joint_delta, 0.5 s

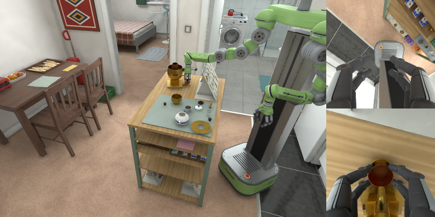R joints 58 35 23 25 149 100 26, 377 -671 908, 0 0 -100, 41 91 0, 34, tips 18 -25 145, 18 25 145, -18 25 146, -18 -24 146. L joints -22 -46 29 122 131 133 -117, 237 134 934, 0 0 -100, 0 -100 0, 40, tips 18 28 146, 18 -28 146, -18 -28 146, -18 28 146. Torso joints 841. Base. Camera 1245 814 1794, -31 -75 -58, -92 39 -2

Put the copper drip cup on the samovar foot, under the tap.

R500500499500500499500515t500492501i500508501m500508500r500491500 L500500500500500500500499t500500500i500500500m500500500r500500500 B500500500
